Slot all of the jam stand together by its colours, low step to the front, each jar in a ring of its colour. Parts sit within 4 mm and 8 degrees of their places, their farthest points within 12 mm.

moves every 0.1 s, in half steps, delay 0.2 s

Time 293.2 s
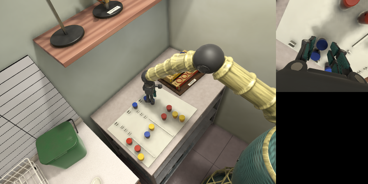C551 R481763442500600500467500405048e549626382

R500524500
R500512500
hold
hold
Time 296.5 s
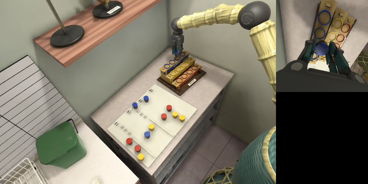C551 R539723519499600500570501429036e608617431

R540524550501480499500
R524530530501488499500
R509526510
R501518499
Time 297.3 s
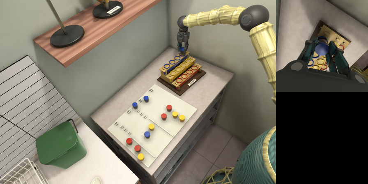C551 R550731533500600501583500444036e615627442

hold
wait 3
R497496497
hold
hold
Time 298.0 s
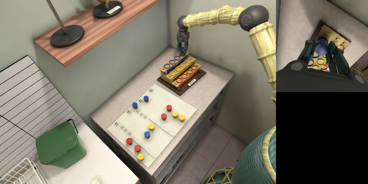C551 R550731533500600501583501443036e614627442

R501498499
Re510502505
hold
hold
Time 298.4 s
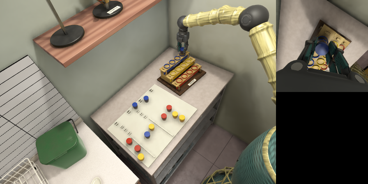C551 R550731533500600501583501444036e614627442

R499504499
R501508499
R503514500
R503516500
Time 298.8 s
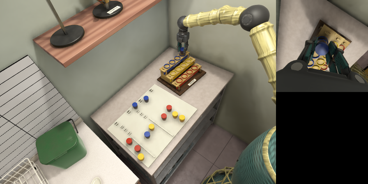C551 R550732533500600501582500443036e615628442

R499514499
R499510499
R500506497
hold
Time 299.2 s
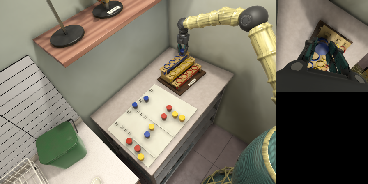C551 R550735533500600501582501443036e615629443

hold
hold
R499500499500500500514
hold
hold
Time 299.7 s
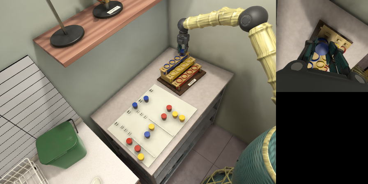C551 R551736533500600501582501443036e615629443

hold
R500488497
R500470497
R489450488
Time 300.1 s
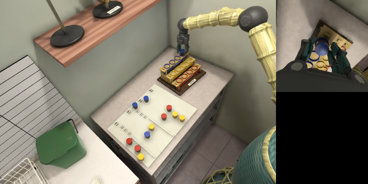C551 R550736533500600501582501443050e615629444

R470436470
R447446448
R432474427e468468464
R423502421499500499506e462478467
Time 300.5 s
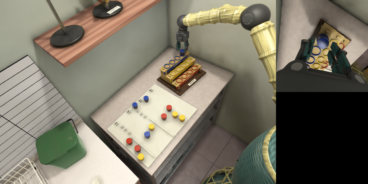C551 R548727531499600501582501443050e615625440

R423518421e455484468
R423524421500500500500e452488468
R422524420e453492469
R422522420
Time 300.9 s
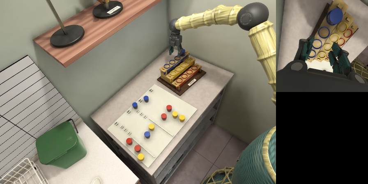C551 R532725514500600500582500443056e606619432

R423524421
R425526422
R425526422
R423524421e452504471
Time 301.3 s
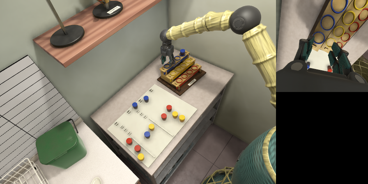C551 R515731497500600501583500443056e595618425

R423522421
R425524422
R423526421
R423528421
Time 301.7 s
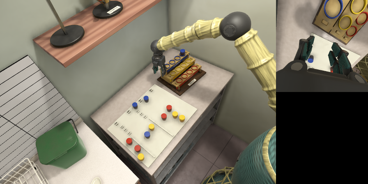C551 R499736479500600501582500443056e583618417

R425530422e451520469
R430536426
R434546430
R445554442500498503500
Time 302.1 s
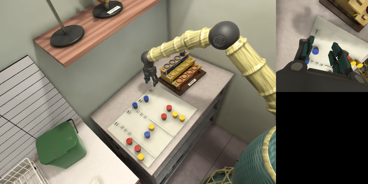C551 R482743462500600500582500443056e570622409

R462558461
R480550481
R495538494
R499520499
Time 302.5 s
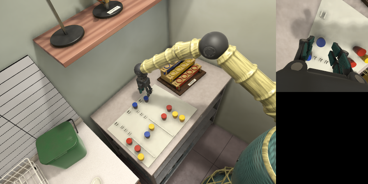C551 R470754449500600501583501444056e559629404

R501508499
R501502499
hold
hold
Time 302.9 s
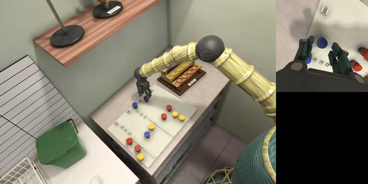C551 R469760448499600500583501444056e557632404

hold
R500500500
R501500501
hold
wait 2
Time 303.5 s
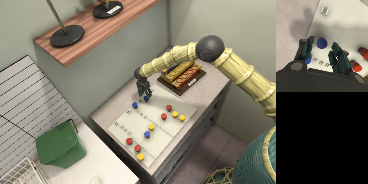C551 R469760449499600500583501444056e557632404

R500510500
R501522501
R501532501
R500536500
R499532499
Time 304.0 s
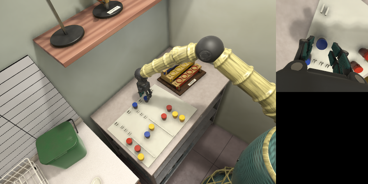C551 R470762449499600500583501444056e557634405

R500524500
R500512500
hold
hold
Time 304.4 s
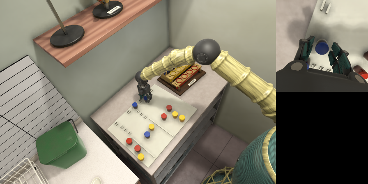C551 R470769449499600500583501444056e554637406

R501500499500500500477
R500500500
Re505502509
hold
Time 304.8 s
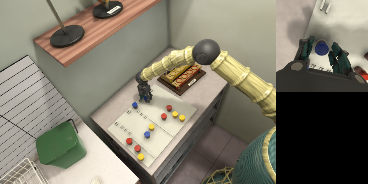C551 R470770449499600500583501444052e554638406

R501498499
R500482497
R500462500500500500495
R504432504
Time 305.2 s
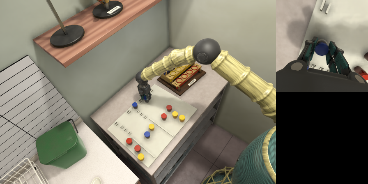C551 R470770449499600500583501444037e555638407

R512410511
R523402522
R532406533
R543416548e553458517
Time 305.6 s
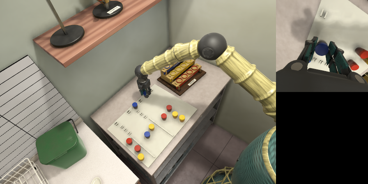C551 R471754451499600500583501444037e559630405

R551428556e557466524
R560440564e555472528
R566450567e552476528
R567460571e552482531
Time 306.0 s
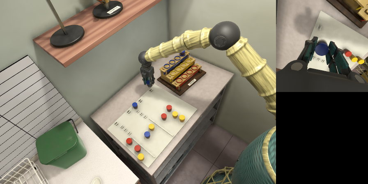C551 R481736462499600500583501444037e571620407

R570470574e549488534
R571476576e549492534
R573482575e548498535
R573486575e548502535
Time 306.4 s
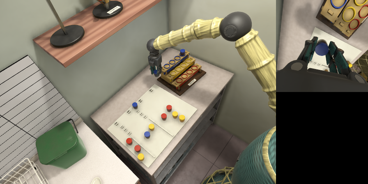C551 R496728478499600500583501444037e583616414

R571488576e546504536
R572488577e545506535
R574488576e545508535
R573488575501502499500e545510535
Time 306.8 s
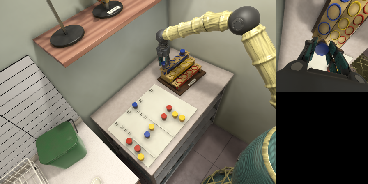C551 R512725495499600500583501444037e594616422

R573490575
R570496574
R566504570
R552518555
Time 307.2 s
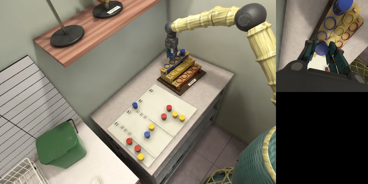C551 R528723512499600500582501443037e604618430

R536530537
R519530518
R504522504
R500512497
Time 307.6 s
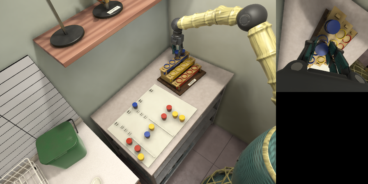C551 R539728523499600500582501443037e609623437

R499506496
hold
hold
hold
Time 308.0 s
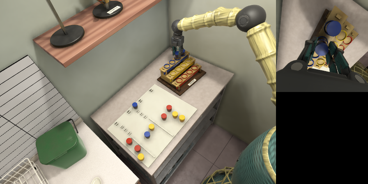C551 R539731523499600501582501443037e609624438

hold
hold
hold
R499498499
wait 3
R500502500499500501500
R500508500496500501500
R501514499
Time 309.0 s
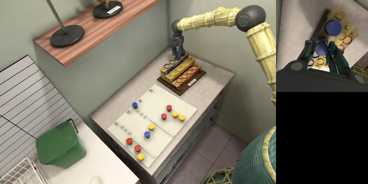C551 R539731523499600501582501443037e608624438

R501516499e505508509
R501514499
R500510497
R499506499
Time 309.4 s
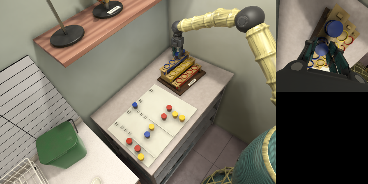C551 R539734524499600499582500443037e609626439

hold
hold
hold
hold
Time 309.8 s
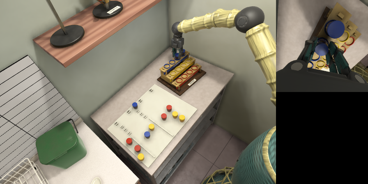C551 R539736524499600499582500443037e609627440

R499500499500500500513
hold
hold
hold
R501488499
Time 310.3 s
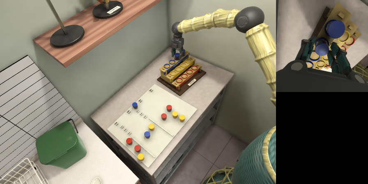C551 R539736524499600499582500443050e609627440

R501472499
R491454490
R472438472
R450446451
